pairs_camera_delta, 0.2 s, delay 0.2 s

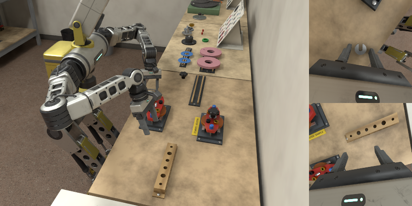R -13 85 1105, 31 85 42, -36 51 -78, 80. L -18 -66 1575, 2 95 31, -100 5 -8, 52. Base. Camera 1639, 1 -83 -56

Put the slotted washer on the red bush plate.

R: position x=+0 y=+0 z=+0 | L: position x=+0 y=+1 z=+1 grip=-29 | base forward=+0 left=+0 turn_left=+0.0
